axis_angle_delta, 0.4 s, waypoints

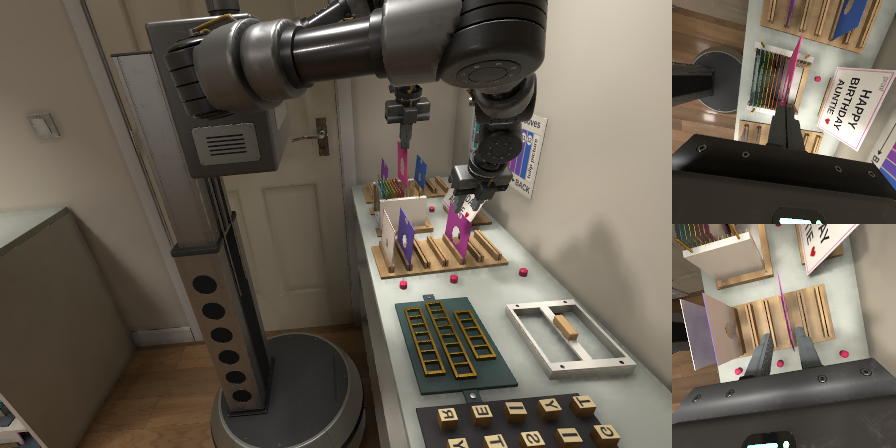R 542 -123 164, -2 47 -88, 100 3 0, 32. L 452 118 255, 0 19 -98, 100 0 0, 0. Base. Camera 235 -813 515, 0 88 -47, 100 -4 -8

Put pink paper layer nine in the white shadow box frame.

right position: 0.1 0.1 -3.0; rotation: -0.22 0.72 -0.66 0.2
left position: 0.0 0.4 -3.7; rotation: 0.94 -0.35 -0.06 0.5
